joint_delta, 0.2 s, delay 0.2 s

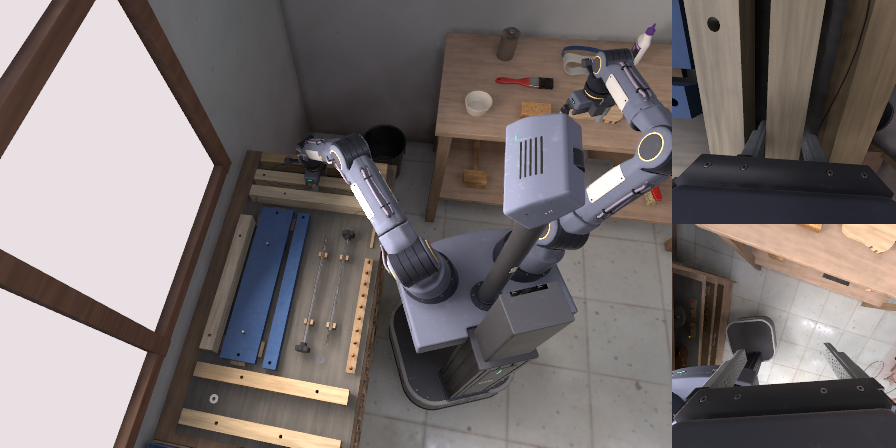R joints 9 -1 -4 98 -20 79 -10, 355 -371 400, 0 0 -100, 0 -100 0, 110. L joints 10 65 -30 62 11 49 39, 571 407 51, 0 -1 -100, 93 -38 0, 44. Torso joints 595. Base. Camera -368 391 1517, 46 -1 -89, -20 -98 -9

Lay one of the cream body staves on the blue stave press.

R500499500501500500500500 L479453491519491531504490 B500500500
